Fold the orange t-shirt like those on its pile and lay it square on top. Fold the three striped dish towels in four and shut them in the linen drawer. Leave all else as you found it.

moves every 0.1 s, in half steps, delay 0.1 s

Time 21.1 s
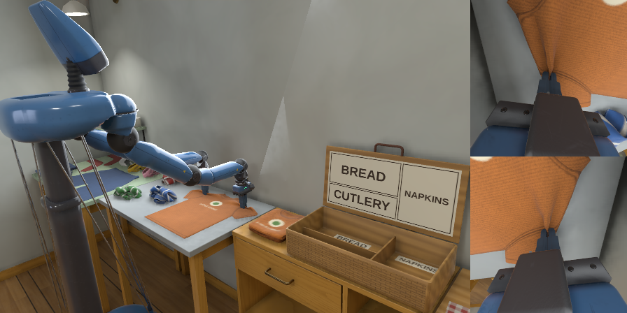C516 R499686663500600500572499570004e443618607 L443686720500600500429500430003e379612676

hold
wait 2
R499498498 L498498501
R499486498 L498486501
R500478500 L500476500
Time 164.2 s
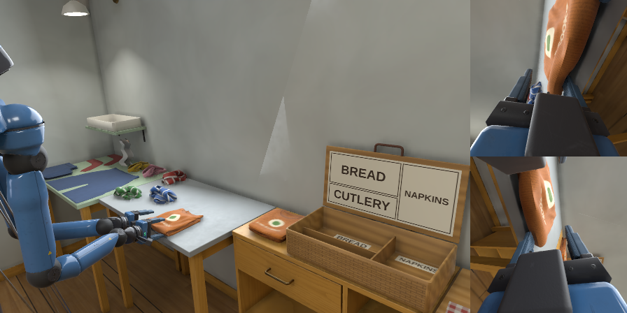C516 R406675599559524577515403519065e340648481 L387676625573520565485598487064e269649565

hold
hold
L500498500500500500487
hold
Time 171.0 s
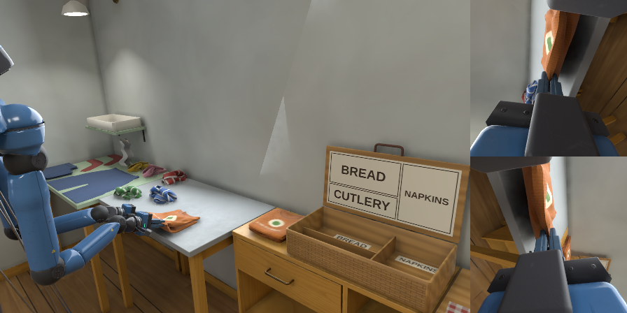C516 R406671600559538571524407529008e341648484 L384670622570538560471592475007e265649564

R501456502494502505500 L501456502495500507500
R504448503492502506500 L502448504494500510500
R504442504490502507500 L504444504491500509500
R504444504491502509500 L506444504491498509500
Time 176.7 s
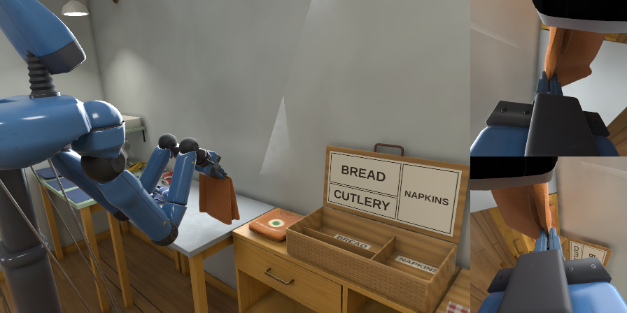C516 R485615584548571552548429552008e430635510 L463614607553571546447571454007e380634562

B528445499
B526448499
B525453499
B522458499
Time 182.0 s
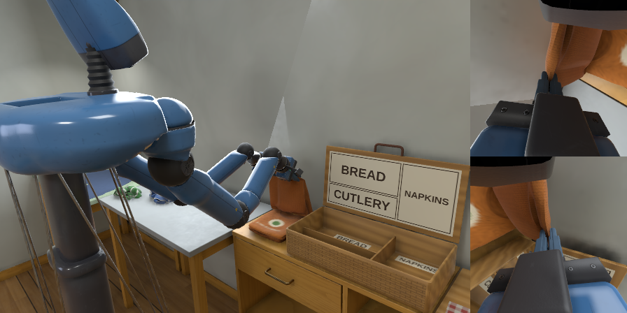C516 R559630601552563557543423547007e490625503 L537630623558564552453577458007e437624557

R463536467 L465538466502500499500
R465538466502500499500 L465538466
R465536466 L464536464502500499500
R465536466501500497500 L464536464501500497500
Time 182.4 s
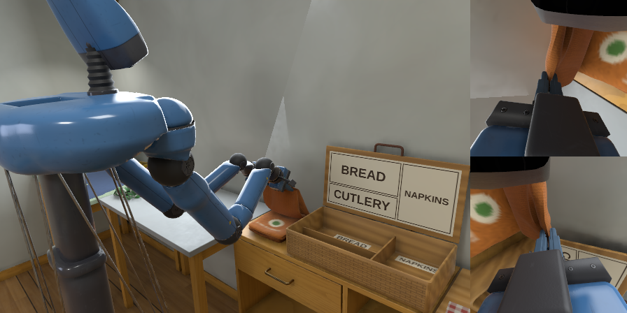C516 R553638594552563558542422547007e485631496 L530638617558563552453578458007e430631552

R466538468503500496500 L466538468501500497500
R469540469504500496500 L469540469503500496500
R471542470506500495500 L470542470506500495500
R472544471506500495500 L472542471505500493500
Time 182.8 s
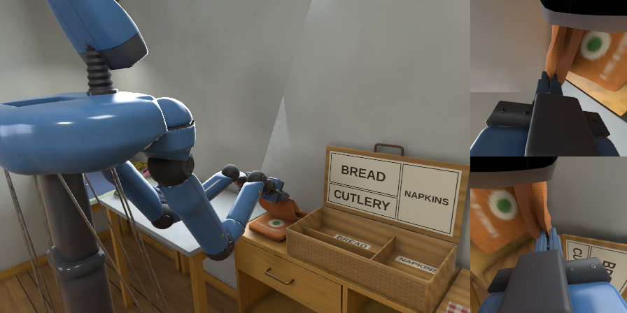C516 R544647586554560559540420544007e476640483 L522648608560560553455580460007e417640544

R471544472506500495500 L472544471505500493500
R471544474508500494500 L473546473505500493500
R474546475507500492500 L475546477507500492500
R478548478509500491500 L478548478509500491500
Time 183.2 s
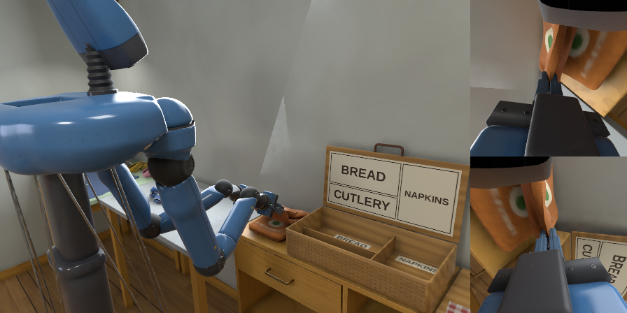C516 R539656580556555562537416540007e470644475 L517656603562555556459584463007e409644539

R479548481509500491500 L479548479509500491500
R483538484508500494500 L483538484507500492500
R488526490506500495500 L490526489505500493500
R496514496 L496514496
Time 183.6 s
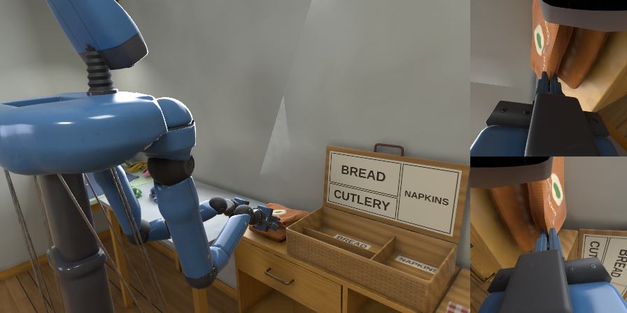C516 R534667576560546565531411534007e465647465 L512667598566546559466589469007e399647534

R499504498
hold
hold
hold
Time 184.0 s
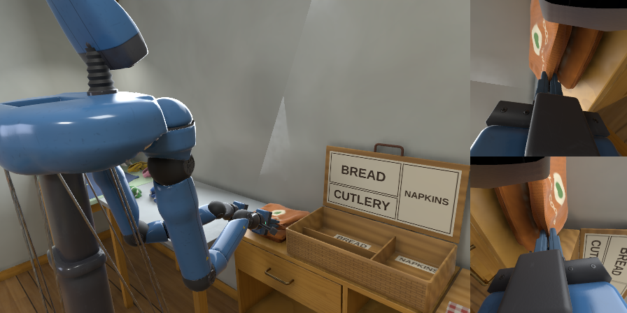C516 R534668575560545566530411534007e464647465 L512668598566545559466589470007e398647534

hold
R502498499
L502498499
hold
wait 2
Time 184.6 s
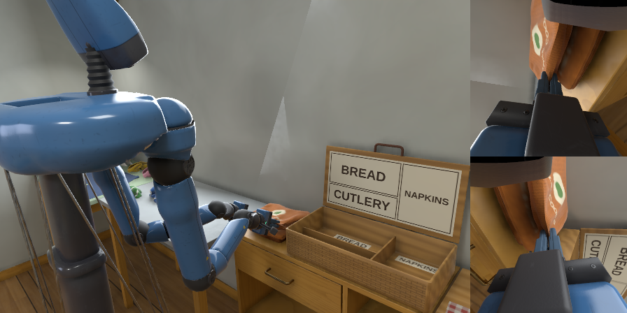C516 R534668575560546566530411534007e464647465 L512668598566545559466589470007e399647534

hold
R498502496504500498500 L496502496501500497500
R496508491504500496500 L494506492504500496500
R494512487506500495500 L495510489506500495500
R493514486508500494500 L494514487507500492500
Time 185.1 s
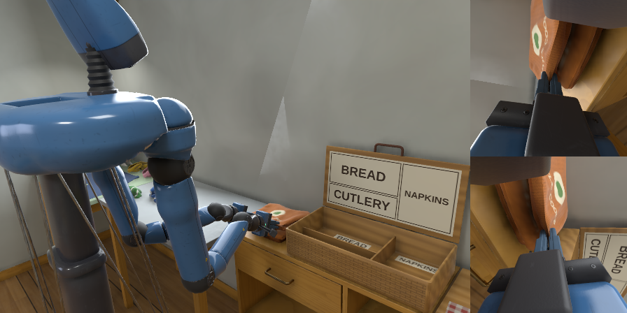C516 R533669574561543567529410532007e464648463 L511669597567543560468590471007e397647533

R493516486507500492500 L491516487507500492500
R493516486507500492500 L491516487507500492500
R492512488506500495500 L494512487505500493500
R494508492504500498519 L496508491503500496519
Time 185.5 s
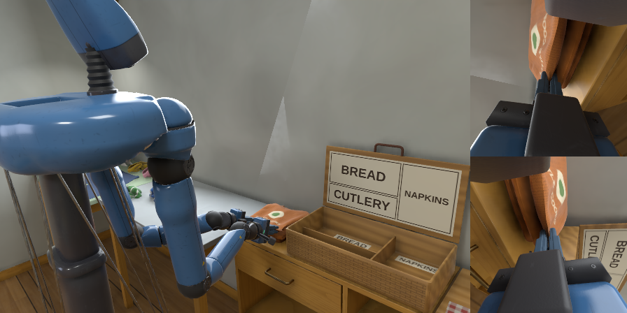C516 R532673571563535569523406526007e461648458 L509673593570535562474594476007e393648531

R498502496502500499500
R499498498 L499498498
L498498501
R500498500
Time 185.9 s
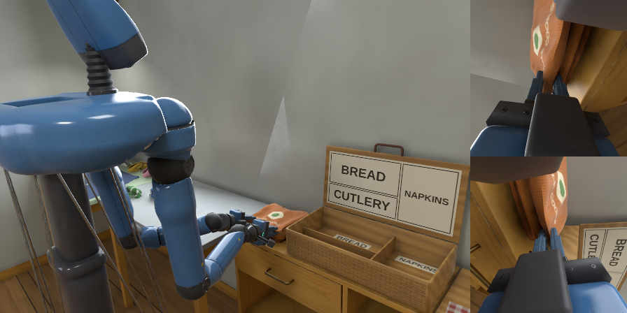C516 R531673570563534569523406525026e461648457 L509672593570534563475594477025e392648531

hold
hold
hold
R495502494 L492506493
R487504487500500500503 L484508486500500500503
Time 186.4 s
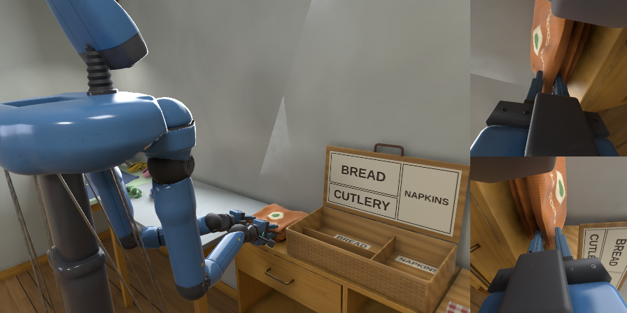C516 R531673570563534569523406525026e461648457 L509672593570534563475594477025e392648531

R479502481 L476510478498500501500
R475500477 L471510474497500504505
R473498473496500502500 L471506472496500504500
R473494473496500504500 L473494473496500504505
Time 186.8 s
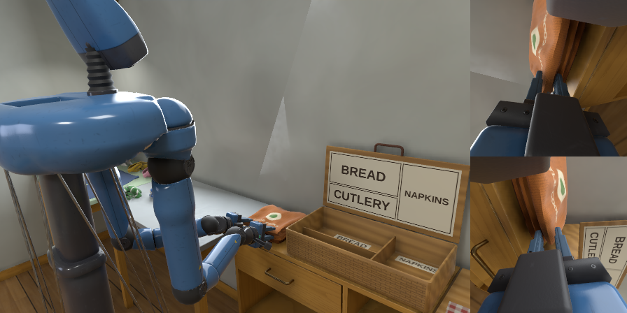C516 R527673566563534569523406525029e458649452 L505674589570534563475594477026e387648529

R474492475492500506500 L474492475493500508500
R477488476489500510504 L475488477490500512500
R479482477488500512500 L475482481489500514500
R482478478487500513500 L477478485487500515504
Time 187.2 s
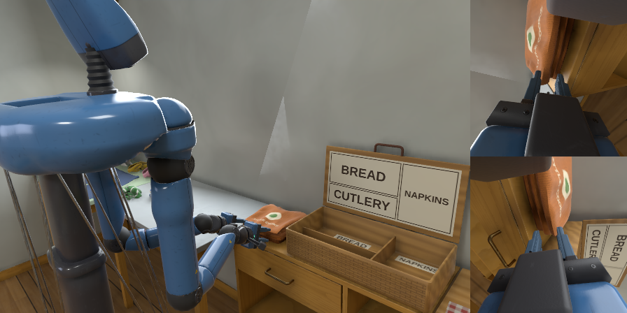C516 R521671560561543567529410532033e456648446 L498671583567543560468590471031e381649527

R488474479486500512500 L479476486487500513500
R491474482487500511500 L481474489488500512500
R493478486491500509500 L487478493492500511500
R494484492494500505500 L491484496495500507500
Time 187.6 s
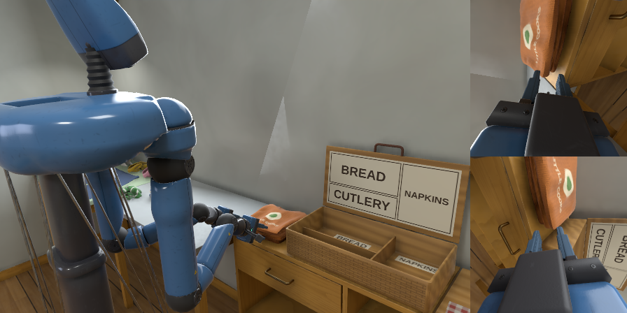C516 R518666555556555562537416540033e456648446 L494666580562555556459584463035e381649527

R498492496495500503500 L496492497
R500498500498500501500 L500496500
hold
hold
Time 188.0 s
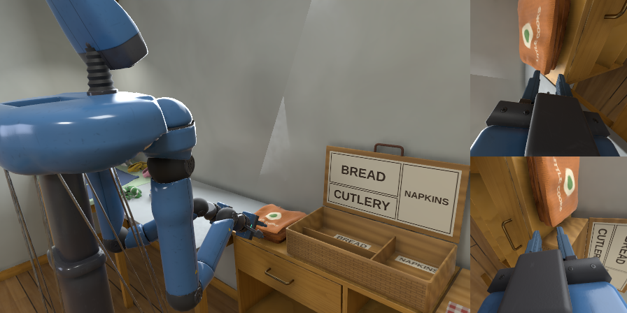C516 R518664554555557561538418543033e456649447 L493664579561557555457582462035e382649527

R495512485
R487526469500502500500
R482540455500504500500
R482552451500504500500
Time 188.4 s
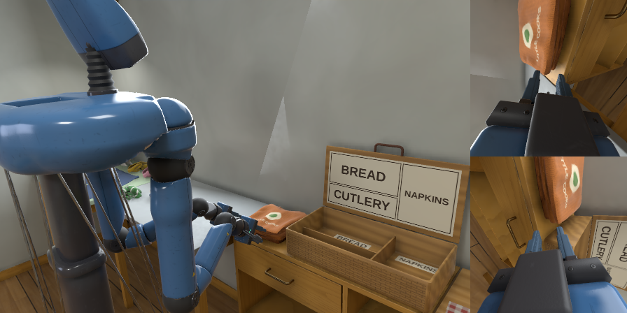C516 R516668550556557560539418542033e455648443 L493664579561557555457582462035e382649527

R487562451500504500500
R494568456500504500500
R505572469500504500500
R516576479
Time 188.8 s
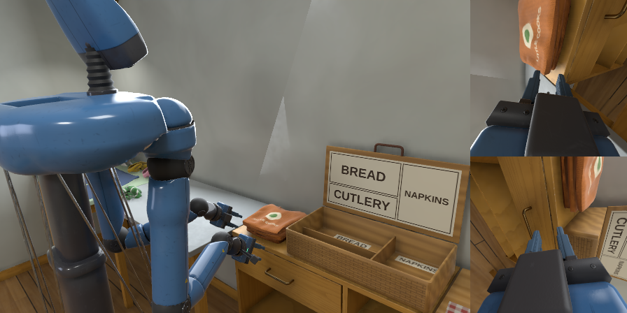C516 R514685539558557558540418541033e450646431 L493664579561557555457582462035e382649527

R524576486500502500500
R528574493
R530574503
R533572513
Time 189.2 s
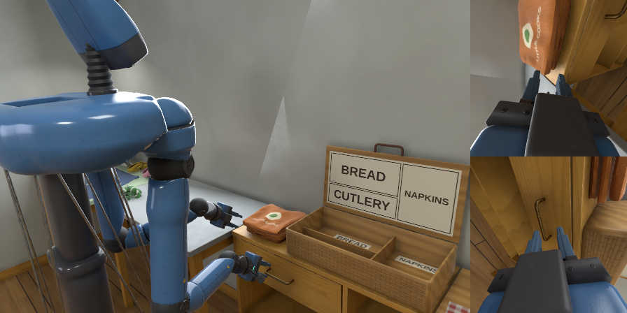C516 R520702538558557558540418540033e450647436 L493664579561557555457582462035e382649527

R538562528
R541550538
R535532534
R525518523
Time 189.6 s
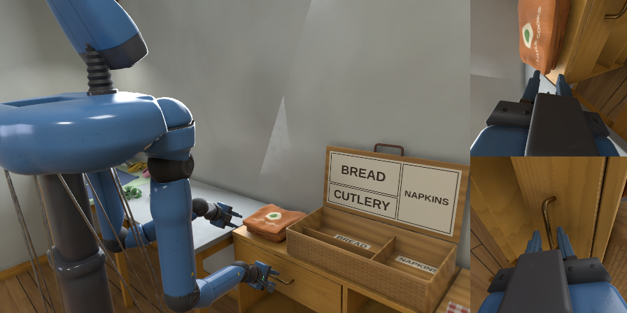C516 R529713545558557558540418540033e456649448 L493664579561557555457582462035e382649527

R512508512
hold
hold
hold
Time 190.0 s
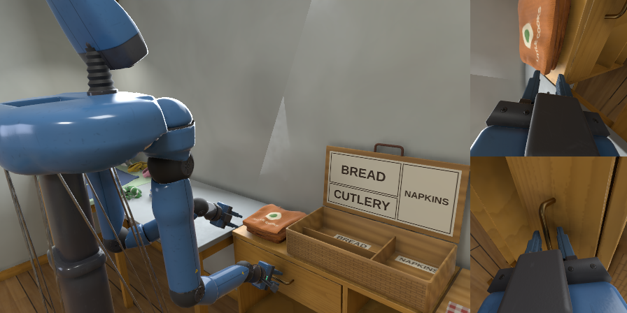C516 R530714546558557557541418540033e458649450 L493664579561557555457582462035e382649527

R500500500500500500483
hold
hold
hold
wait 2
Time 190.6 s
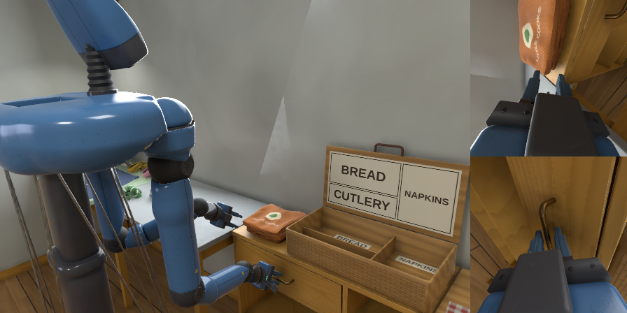C516 R530714546558557557541418540016e458649450 L493664579561557555457582462035e382649527

R498500501500500500484
hold
hold
R501498502
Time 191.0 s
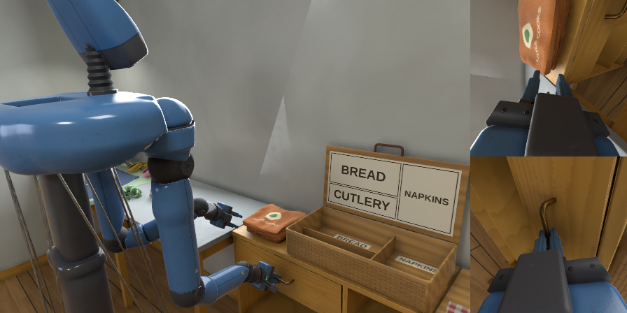C516 R530715546558557557541418540010e458649450 L493664579561557555457582462035e382649527

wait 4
R498498501
R492498493
R483498484
R471498472
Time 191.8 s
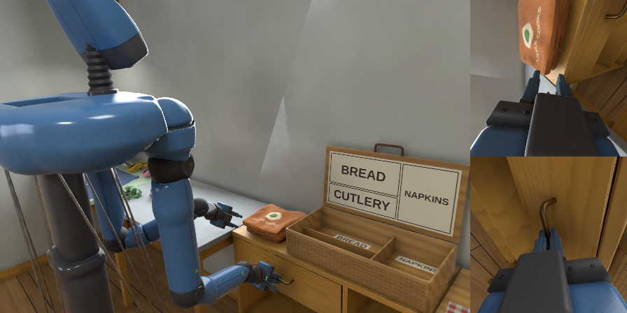C516 R530715545559557557541418540010e457649448 L493664579561557555457582462035e382649527

R463498465
R459498462
R461498461
R462498463
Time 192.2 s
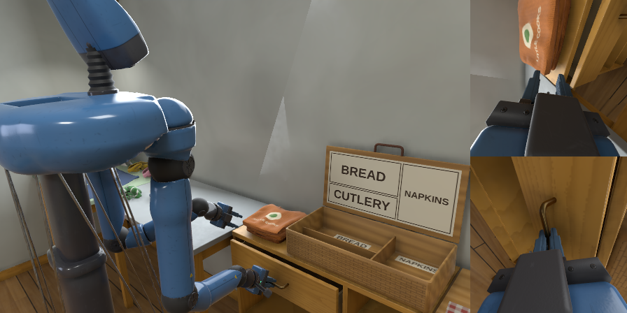C516 R523715539559557557541418540010e453648442 L493664579561557555457582462035e382649527

R463498465
R462498463
R462498463
R462498463
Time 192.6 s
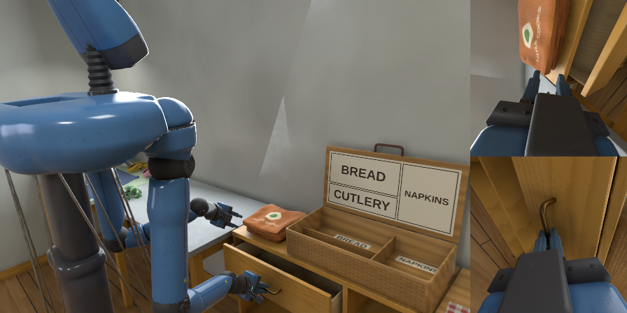C516 R514715530559557557541418540010e449646430 L493664579561557555457582462035e382649527

R463498462
R463498462
R461500461
R461500461
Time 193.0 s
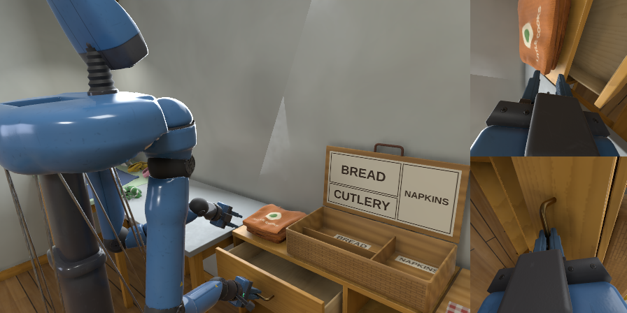C516 R507714524559557557541418540010e448644424 L493664580561557555457582462035e382649527

R463500461
R463500461
R463500462
R471500470
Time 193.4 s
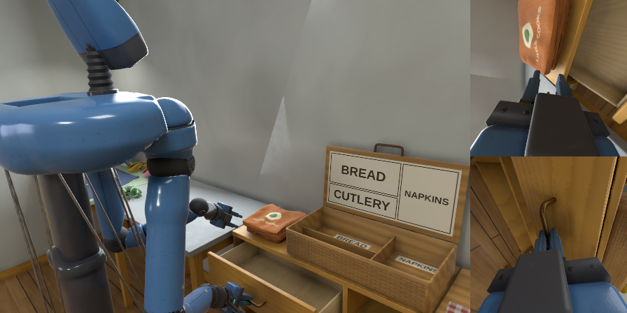C516 R498714515559557557541418540010e452640413 L493664579561557555457582462035e382649527

R480500478
R488500486
hold
hold
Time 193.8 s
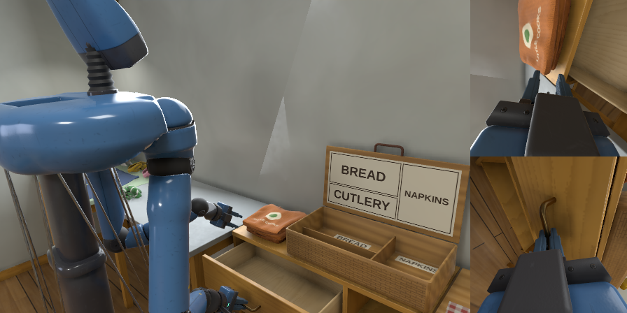C516 R495714512559557557541418540010e454639410 L493664579561557555457582462035e382649527

hold
R494500492499498503500
R489500487496498504500
R487500487496498504500
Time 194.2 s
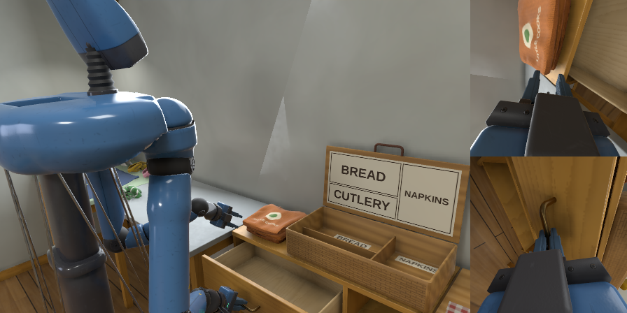C516 R494715511558559557542419541010e455639409 L493664579561557555457582462035e382649527

R488500488496498504500
R491500491
hold
hold
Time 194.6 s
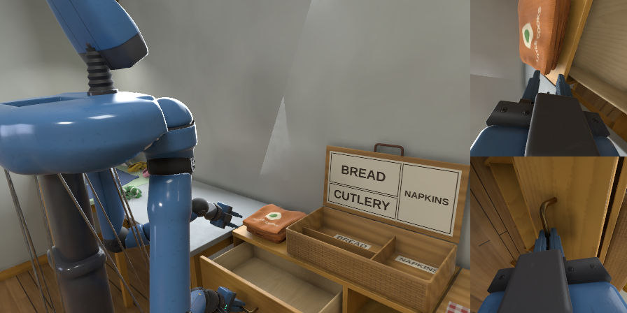C516 R492715509557560556543420543010e456638408 L493664579561557555457582462035e382649527

hold
R493500495496500502500
R488500490496500504500
R488500488496500504500
R488500488496500504500
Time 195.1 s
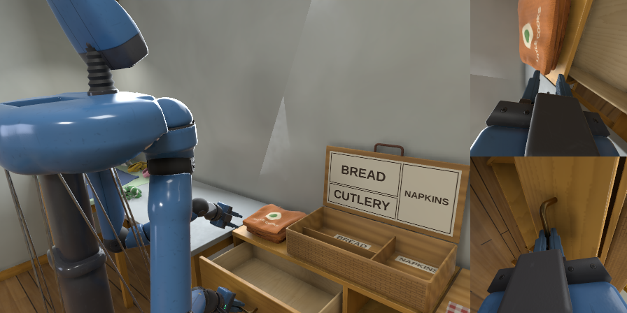C516 R492715509556562555544422543010e456638407 L493664579561557555457582462035e382649527

hold
hold
hold
R493500495496500502500
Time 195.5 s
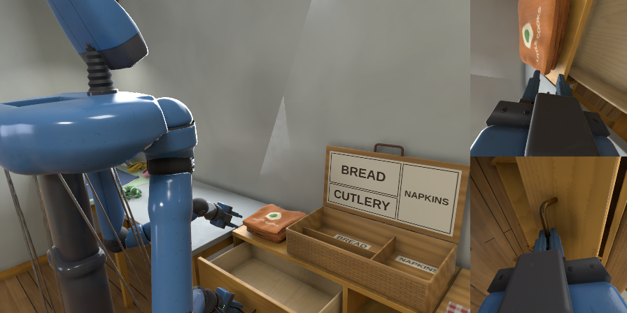C516 R490715507555564554545423545010e457637406 L493664579561557555457582462035e382649527

R488500490496500504500
R488500488496498504500
R488500488496498504500
R491500491
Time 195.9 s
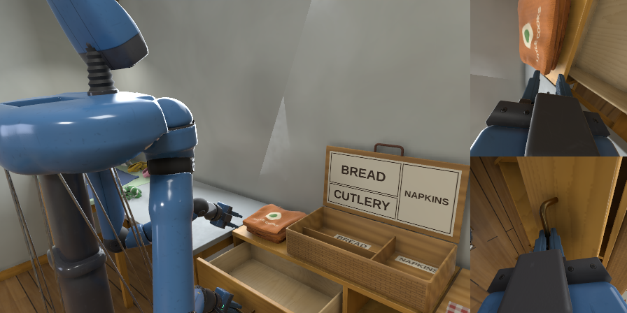C516 R489715506553566553547425547010e459636405 L493664579561557555457582462035e382649527

hold
R496500497498500501500
hold
hold
